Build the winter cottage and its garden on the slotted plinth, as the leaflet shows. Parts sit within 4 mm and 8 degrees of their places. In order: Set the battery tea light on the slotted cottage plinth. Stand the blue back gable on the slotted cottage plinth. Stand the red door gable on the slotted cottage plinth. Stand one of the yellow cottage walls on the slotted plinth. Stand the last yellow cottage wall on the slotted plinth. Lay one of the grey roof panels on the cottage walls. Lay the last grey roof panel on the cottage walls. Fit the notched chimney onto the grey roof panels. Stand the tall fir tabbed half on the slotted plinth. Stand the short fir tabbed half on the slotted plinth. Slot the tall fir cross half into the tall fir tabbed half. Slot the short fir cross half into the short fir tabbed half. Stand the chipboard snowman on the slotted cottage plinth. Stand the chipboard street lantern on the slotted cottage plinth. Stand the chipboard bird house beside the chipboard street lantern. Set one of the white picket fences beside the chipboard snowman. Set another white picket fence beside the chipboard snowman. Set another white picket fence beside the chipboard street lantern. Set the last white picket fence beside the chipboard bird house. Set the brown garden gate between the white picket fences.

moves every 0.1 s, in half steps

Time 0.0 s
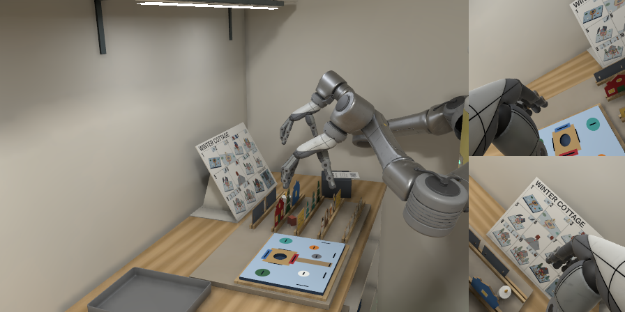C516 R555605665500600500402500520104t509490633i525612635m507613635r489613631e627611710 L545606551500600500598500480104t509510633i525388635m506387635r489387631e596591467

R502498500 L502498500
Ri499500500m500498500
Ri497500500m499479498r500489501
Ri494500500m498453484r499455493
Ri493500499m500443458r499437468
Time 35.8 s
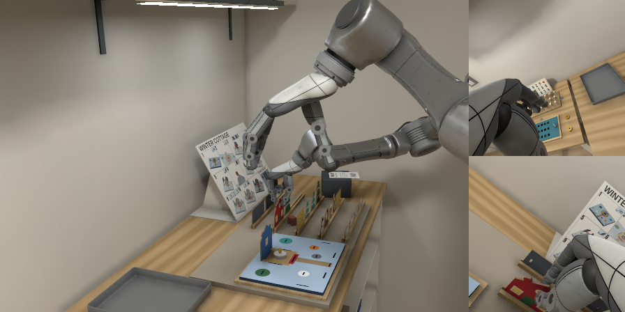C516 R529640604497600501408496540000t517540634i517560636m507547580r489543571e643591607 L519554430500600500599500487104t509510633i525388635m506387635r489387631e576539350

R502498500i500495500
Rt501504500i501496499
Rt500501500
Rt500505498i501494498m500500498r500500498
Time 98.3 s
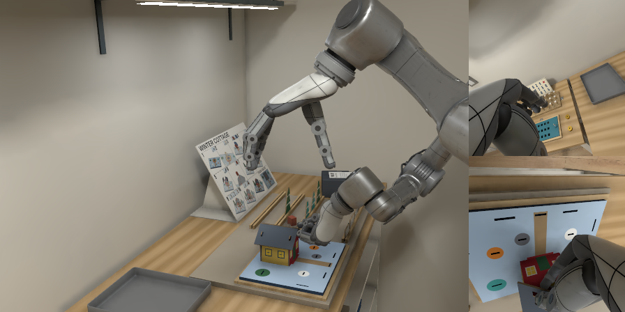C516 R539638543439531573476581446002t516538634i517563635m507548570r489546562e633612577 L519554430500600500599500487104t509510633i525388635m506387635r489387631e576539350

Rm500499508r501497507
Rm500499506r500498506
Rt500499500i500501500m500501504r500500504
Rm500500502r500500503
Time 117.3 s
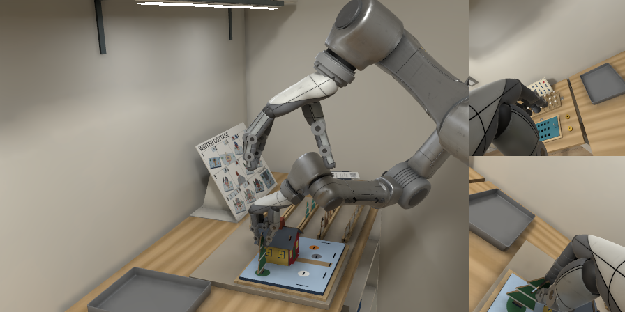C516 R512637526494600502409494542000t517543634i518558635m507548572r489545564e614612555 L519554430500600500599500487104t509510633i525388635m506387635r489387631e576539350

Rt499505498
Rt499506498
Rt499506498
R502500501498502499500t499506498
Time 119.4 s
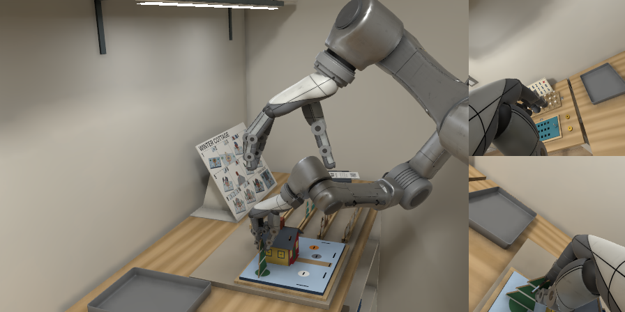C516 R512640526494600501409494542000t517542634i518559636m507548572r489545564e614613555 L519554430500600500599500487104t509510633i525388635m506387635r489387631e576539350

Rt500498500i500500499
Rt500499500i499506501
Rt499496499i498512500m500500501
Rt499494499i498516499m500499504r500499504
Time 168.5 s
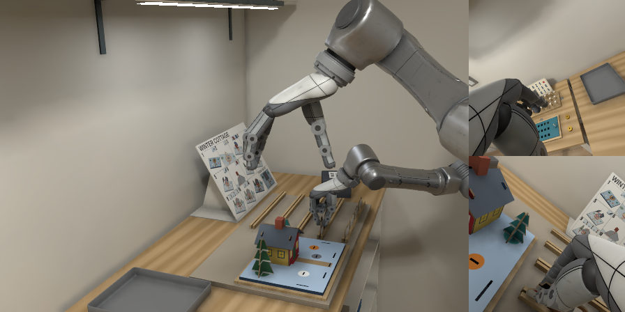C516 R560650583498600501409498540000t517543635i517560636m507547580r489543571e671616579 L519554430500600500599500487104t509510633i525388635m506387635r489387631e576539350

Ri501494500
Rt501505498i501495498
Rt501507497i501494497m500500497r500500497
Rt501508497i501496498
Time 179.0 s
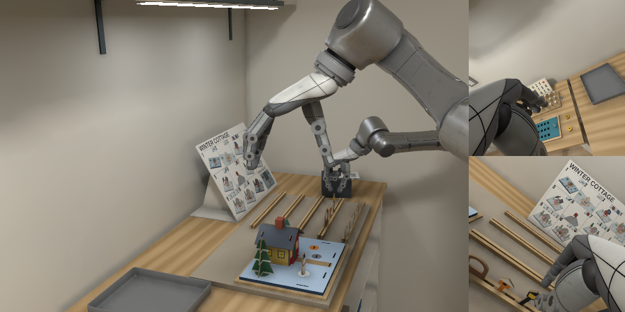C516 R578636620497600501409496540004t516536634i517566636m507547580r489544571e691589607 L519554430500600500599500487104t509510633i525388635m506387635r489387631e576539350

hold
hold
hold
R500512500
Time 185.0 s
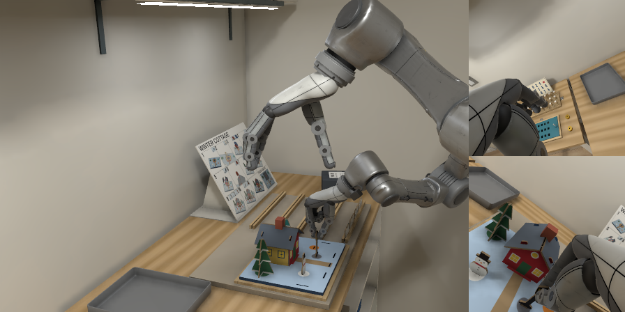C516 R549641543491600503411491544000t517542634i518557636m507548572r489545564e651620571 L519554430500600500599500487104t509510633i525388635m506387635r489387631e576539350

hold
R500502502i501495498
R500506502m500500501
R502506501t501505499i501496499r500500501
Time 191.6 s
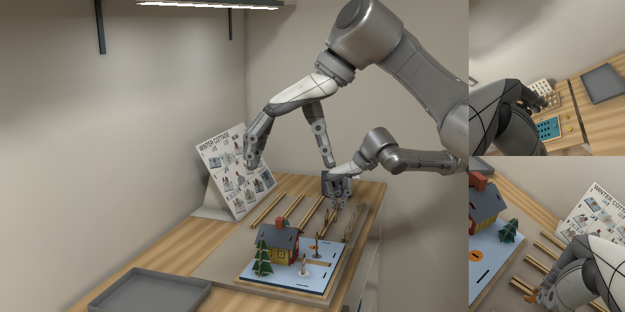C516 R570636581496600502409495541000t517541635i518555635m507547572r490545564e680605594 L519554430500600500599500487104t509510633i525388635m506387635r489387631e576539350

R448486401e409542462
R432488411500502500500e395540456
R424498421e397534452
R424512429500500502500e409526451
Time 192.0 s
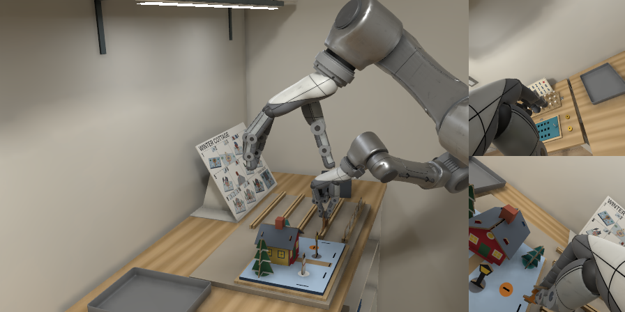C516 R555635562496600503410495542000t517541635i518555635m507547572r490545564e660613585 L519554430500600500599500487104t509510633i525388635m506387635r489387631e576539350

R446530451e444518462
R474544475e480512476
R494532491
hold
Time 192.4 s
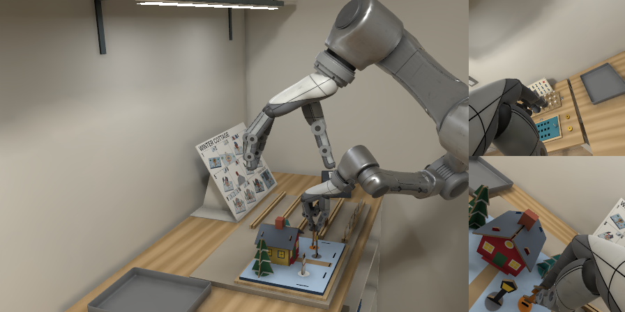C516 R549642557495600503409495542000t517541635i518555635m507547572r490545564e653616579 L519554430500600500599500487104t509510633i525388635m506387635r489387631e576539350

hold
hold
hold
Ri500499499m500501499
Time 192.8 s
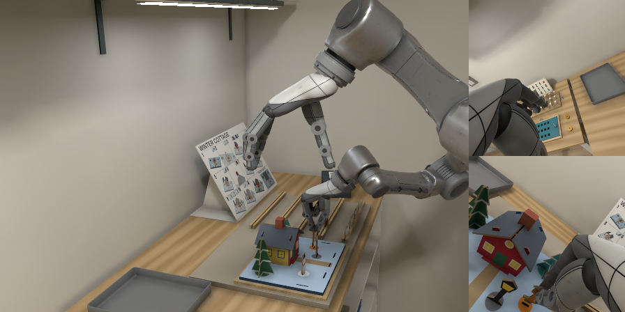C516 R549642557495600503409494542000t517541635i518555635m507547572r490545564e654616579 L519554430500600500599500487104t509510633i525388635m506387635r489387631e576539350

R503498503
hold
hold
R502500501
hold
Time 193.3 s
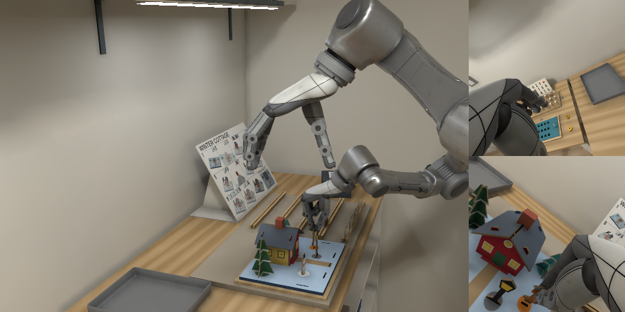C516 R550642557495600503409494542000t517541635i518555635m507548571r490545564e654616579 L519554430500600500599500487104t509510633i525388635m506387635r489387631e576539350

hold
R500502502495504495500
R499506502491506490500
hold
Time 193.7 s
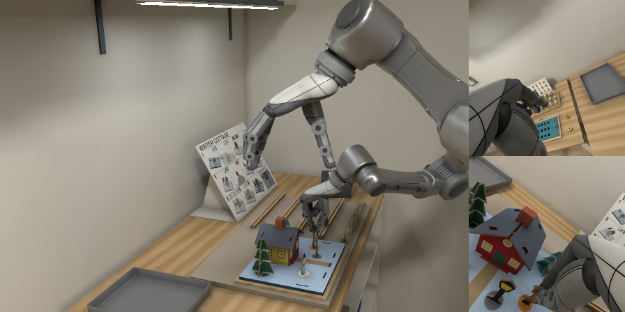C516 R550643557499600500410499544000t517541635i518555635m507548571r490545564e652616579 L519554430500600500599500487104t509510633i525388635m506387635r489387631e576539350

hold
hold
R502498501500500500500
R502498501
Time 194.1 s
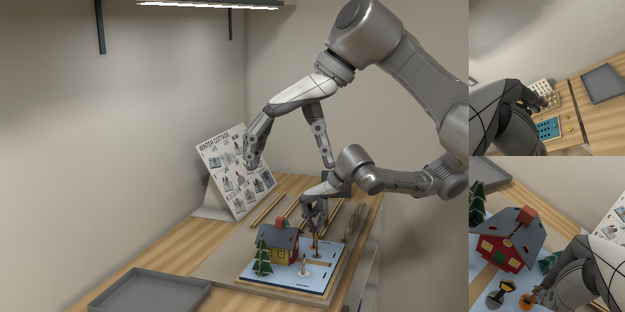C516 R549643557500600499411500545000t517541635i518555635m507548571r490545564e652616579 L519554430500600500599500487104t509510633i525388635m506387635r489387631e576539350

hold
hold
R504502499
R504504499
R502506500
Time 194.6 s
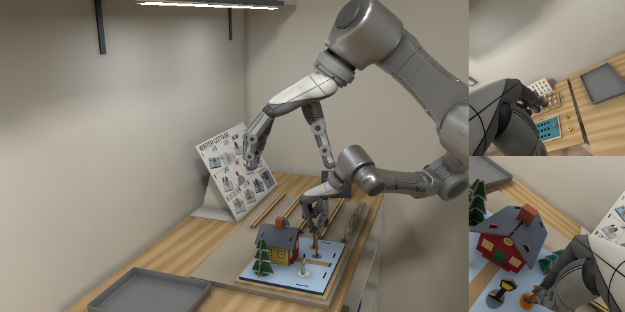C516 R550644557500600499411500545000t517541635i518555635m507548571r490545564e652616579 L519554430500600500599500487104t509510633i525388635m506387635r489387631e576539350

R502506501
R502504501
hold
hold
R502502500
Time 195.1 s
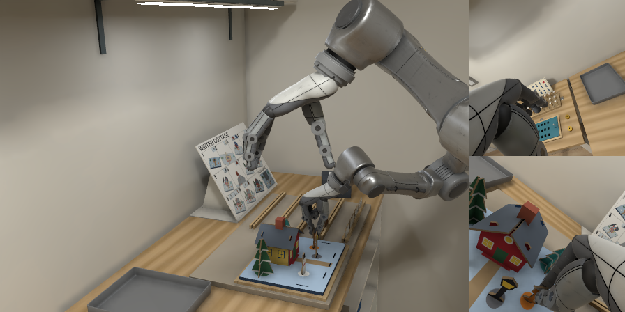C516 R550645558500600499411501545000t517541635i518555635m507548571r490545564e652617578 L519554430500600500599500487104t509510633i525388635m506387635r489387631e576539350

R502506500502500500500t502507498i500499499m500500501
Rt501506498i500500499
Rt501504499
Rt500502500
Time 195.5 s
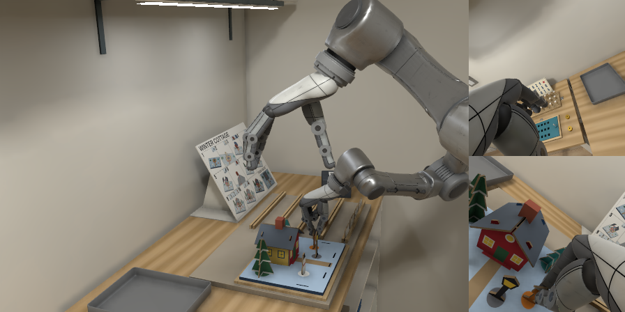C516 R550646557500600500411500545000t517540635i518555635m507548572r490545564e652617578 L519554430500600500599500487104t509510633i525388635m506387635r489387631e576539350

Rt500499500i500501500m500500499
hold
Ri500502501
Rt500500499i499503501
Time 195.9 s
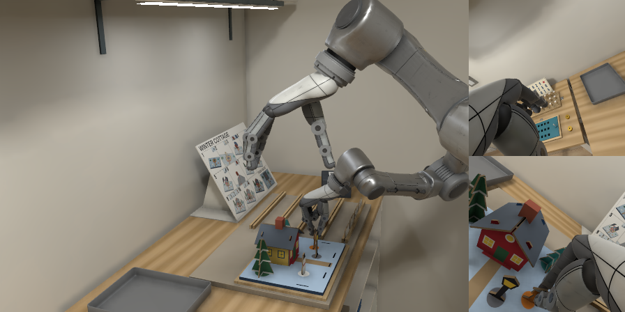C516 R550646557500600500411500545000t516538635i518554635m507548571r490545564e652617578 L519554430500600500599500487104t509510633i525388635m506387635r489387631e576539350

Rt500498499i499506501
Rt499494500i498510501m500500503r500499502
Rt499493500i498513501m500499505r500499504
Rt499497500i498512501m500500506r500499505
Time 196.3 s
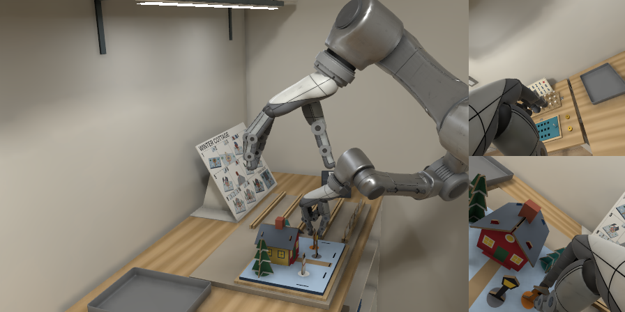C516 R550646557500600500411500545005t516533635i517561637m507547574r490544566e652617578 L519554430500600500599500487104t509510633i525388635m506387635r489387631e576539350

Ri499509500m500500505r500500504
Rt500502500r500500503
Rt500503500i500500498m500500502
hold
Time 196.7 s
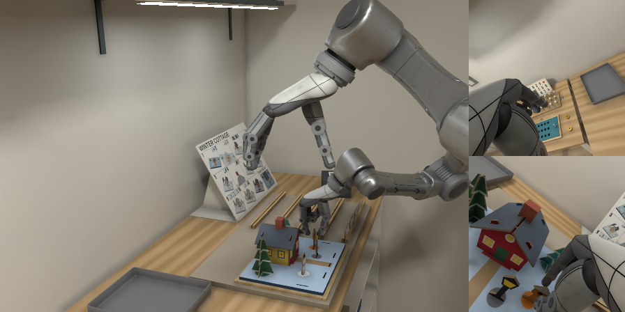C516 R550646557500600500411500545008t516534634i516568637m507547579r490544571e652617578 L519554430500600500599500487104t509510633i525388635m506387635r489387631e576539350

Ri500498499
Rt500501500
hold
hold
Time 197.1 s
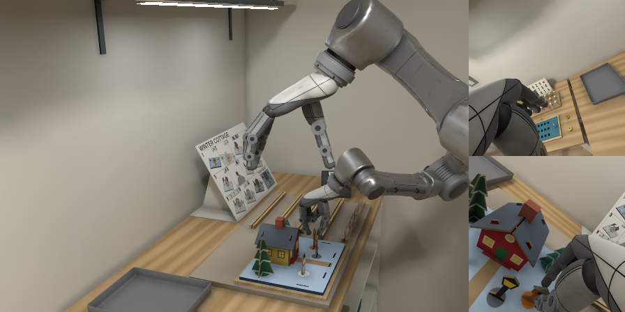C516 R550646557500600500411500545005t516535634i517565636m507547580r490544571e652617578 L519554430500600500599500487104t509510633i525388635m506387635r489387631e576539350

hold
hold
hold
hold
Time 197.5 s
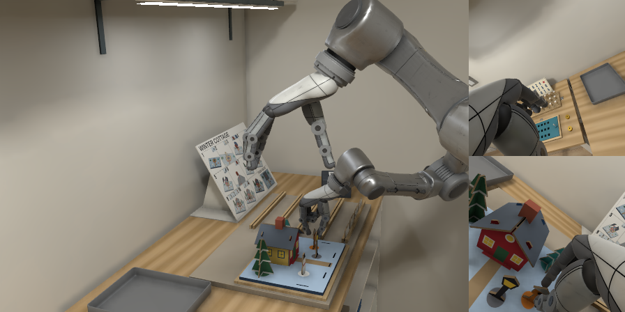C516 R550646557500600500411500545005t516535634i517565636m507547580r490544571e652617578 L519554430500600500599500487104t509510633i525388635m506387635r489387631e576539350

hold
R502480500
R504464501
R515458511
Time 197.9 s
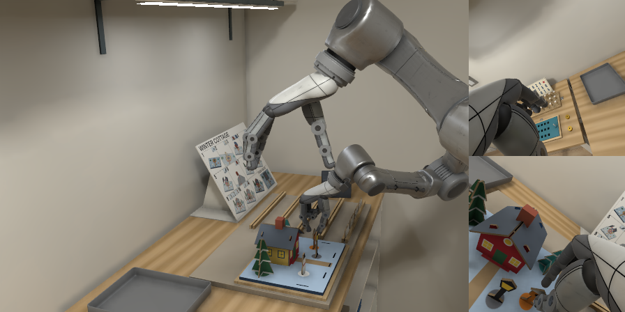C516 R550642557500600500411500545005t516535634i517565636m507547580r490544571e652616578 L519554430500600500599500487104t509510633i525388635m506387635r489387631e576539350

R531462526500498500500
R553478543e548482540
R573498557500498500500
R580510563500496500500
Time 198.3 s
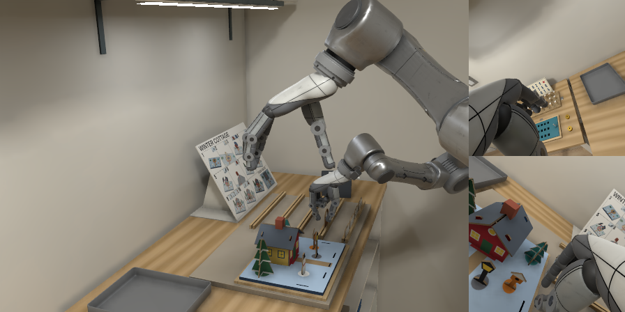C516 R560638566500600500410500543005t516535634i517566636m507547580r490544571e662613586 L519554430500600500599500487104t509510633i525388635m506387635r489387631e576539350

R580514563500496500500
R578520562
R573526559500498500500
R553534543
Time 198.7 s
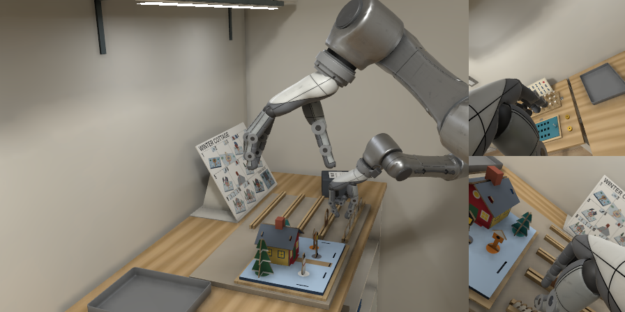C516 R576642579500600500409500541005t516535634i517566636m507547580r490544571e684606592 L519554430500600500599500487104t509510633i525388635m506387635r489387631e576539350

R534536525500498500500
R515524511
hold
hold
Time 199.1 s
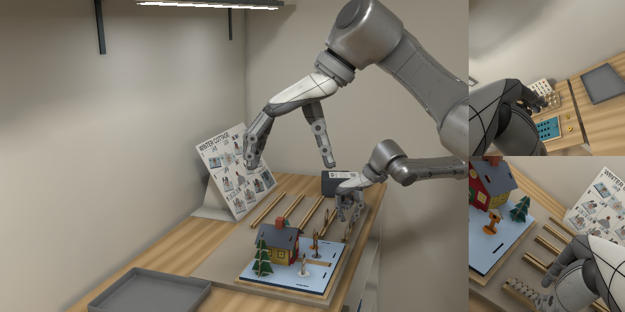C516 R580647582500600500409500540005t516535634i517566636m507547580r490544571e690605592 L519554430500600500599500487104t509510633i525388635m506387635r489387631e576539350

hold
hold
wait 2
R501498498
hold
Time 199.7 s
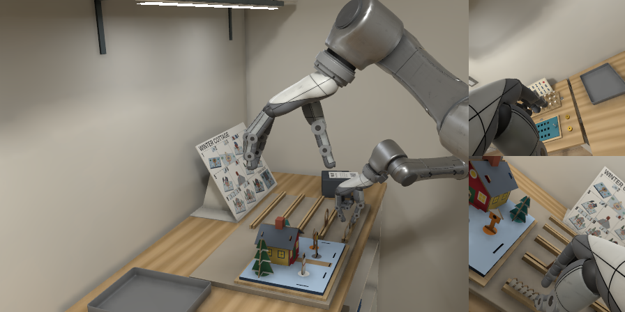C516 R580647582500600500409500541005t516535634i517566636m507547580r490544571e690605591 L519554430500600500599500487104t509510633i525388635m506387635r489387631e576539350

hold
hold
R502512500
R502526501t500502500i500498500
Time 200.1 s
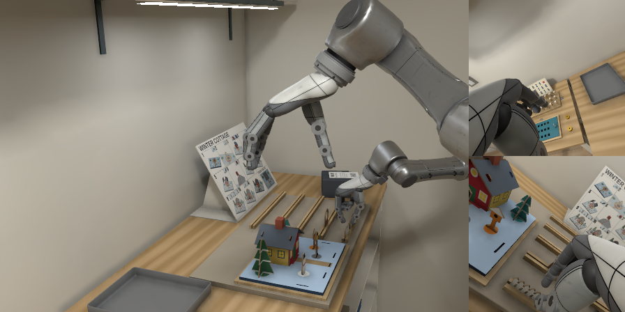C516 R580649582500600500409500540005t516535634i517565636m507547580r490544571e690605591 L519554430500600500599500487104t509510633i525388635m506387635r489387631e576539350

R502532501t501505500i501495500
R502530500t501505500i501494500
R502518500t501505500i501494500
Rt501505500i501494500
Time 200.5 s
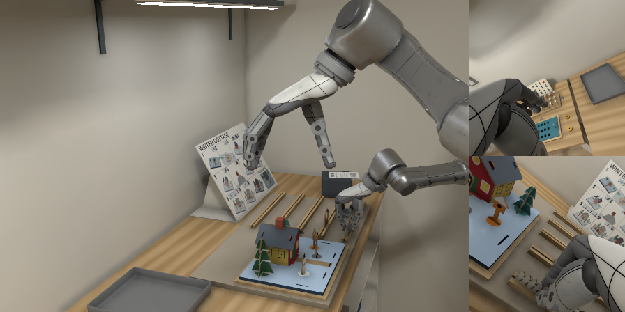C516 R580654582500600500409500540000t517541635i518559636m507547580r490544571e690607589 L519554430500600500599500487104t509510633i525388635m506387635r489387631e576539350

Rt501505500
Rt500502499i500497499
Rt501505498i501493497m500500498r500500498
R502500500m500500496r500500497
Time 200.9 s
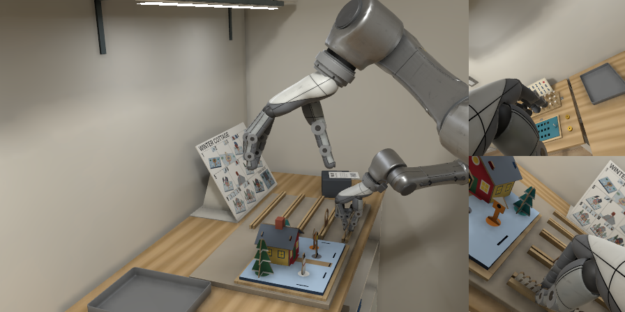C516 R580654582500600500409500541000t517541635i518556636m507547579r490544570e691607589 L519554430500600500599500487104t509510633i525388635m506387635r489387631e576539350

R502496500t501507497i501496498r500500497
R503478497500498500500t501507498i500497499m500500497r500500497
R501458494500494500500t501507498m500500497r500500497
R486446475500482500500e472478539
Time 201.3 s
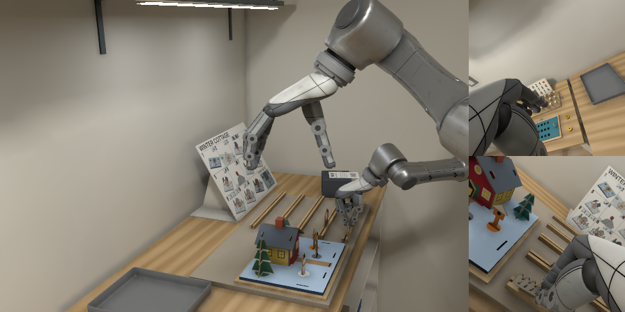C516 R580649581500600500407500537000t517540635i518555635m507547574r490544566e690605591 L519554430500600500599500487104t509510633i525388635m506387635r489387631e576539350

R468444452500468500500m500500497r500501498e453478546
R459450438498462500500e439484539
R453460431499460502500e433490530
R452466425499460502500
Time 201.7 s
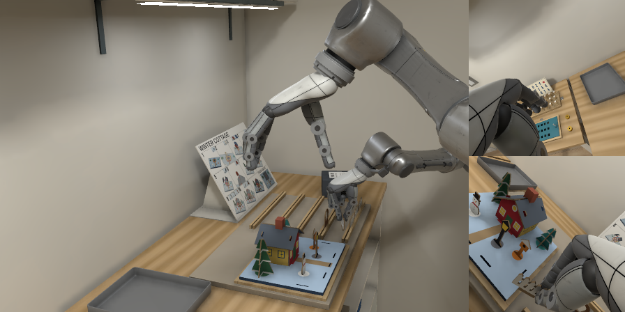C516 R571639568499600500401499511000t517540635i518555635m507547572r490545564e679602598 L519554430500600500599500487104t509510633i525388635m506387635r489387631e576539350

R451468423499460502500
R454470424498460500500
R452472425498460500500
R451474423497460503500
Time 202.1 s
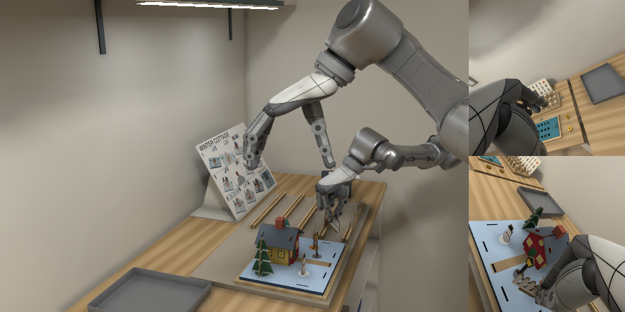C516 R560634552499600499402499482000t517540635i518555635m507547572r490545564e662601602 L519554430500600500599500487104t509510633i525388635m506387635r489387631e576539350

R451474423497460503500
R451476423497460503500
R449478423499460502500
R449482421499460502500
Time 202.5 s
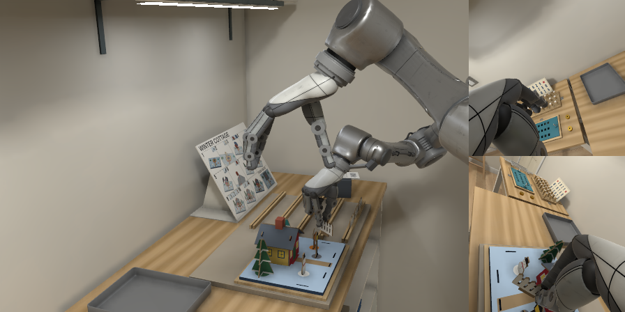C516 R549629536498600498411498454000t517540635i518555635m507547572r490545564e643598601 L519554430500600500599500487104t509510633i525388635m506387635r489387631e576539350

R449488421499460502500
R449496420497460503500
R449504421497460503500
R452518425499460502500
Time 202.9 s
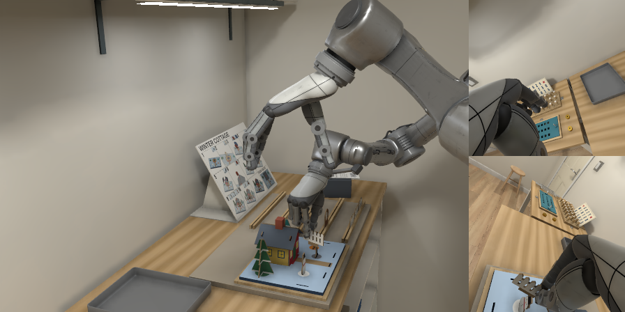C516 R538630519498600497428496430000t517540635i518555635m507547572r490545564e625595596 L519554430500600500599500487104t509510633i525388635m506387635r489387631e576539350

R455532430499460502500
R464554443497462503500
R474568457497462503500
R486570476499468502500
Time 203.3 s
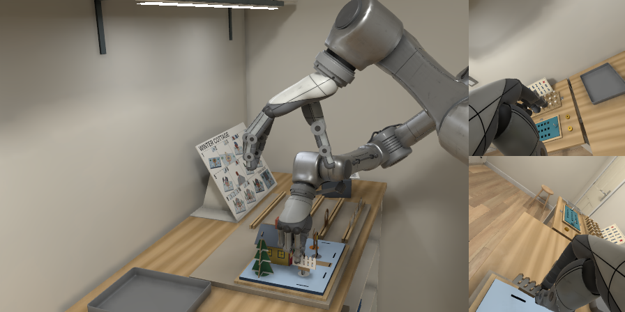C516 R532640509498600496448495415000t517540635i518555635m507547572r490545564e612594589 L519554430500600500599500487104t509510633i525388635m506387635r489387631e576539350

R494562491499478502500
R500538498498488500500
hold
hold
